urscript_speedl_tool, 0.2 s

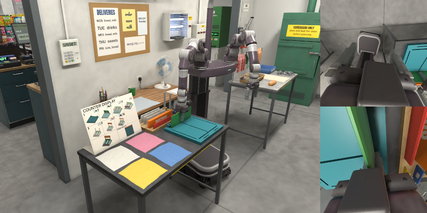R 162 782 1660, -1 100 0, -76 -1 65, 10. L 698 609 1697, 0 100 0, -83 0 -56, 94. Base. Camera 832, 0 37 93, 100 1 0

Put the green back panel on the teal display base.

speedl(in_tool([0.003, 0.003, 0.005, 0.00, 0.00, 0.00]), a=5) # right
rq_move(255) # right
speedl(in_tool([0.000, 0.000, 0.000, 0.00, 0.00, 0.00]), a=5) # left
rq_move(0) # left
set_base([0.000, 0.000, 0.00])
